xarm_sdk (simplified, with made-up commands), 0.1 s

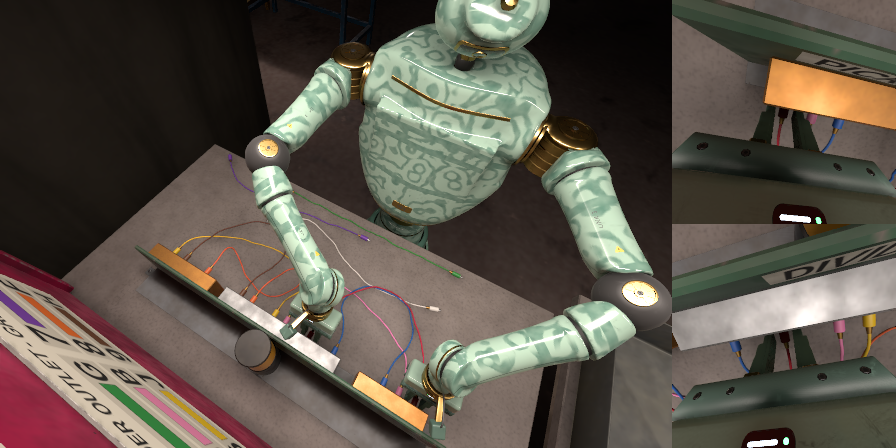R 568 -44 59, 27 1 -96, 1 -100 -1, 24. L 567 236 57, 24 0 -97, -1 -100 0, 24. Base. Camera 690 65 842, -47 -24 -85, -50 86 4
right.set_servo_cartesian([568.4, -44.2, 58.8, -179.3, -15.5, 0.2])
right.set_gripper_position(189)
left.set_servo_cartesian([567.3, 236.0, 56.8, -179.8, -13.9, -0.4])
left.set_gripper_position(182)
base.move(0.0, 0.0, 0.0)

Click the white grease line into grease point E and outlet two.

right.set_servo_cartesian([566.9, -45.1, 62.2, -179.3, -15.5, 0.2])
left.set_servo_cartesian([564.8, 236.1, 63.2, -179.8, -13.9, -0.4])
base.move(0.1, 0.0, 0.0)
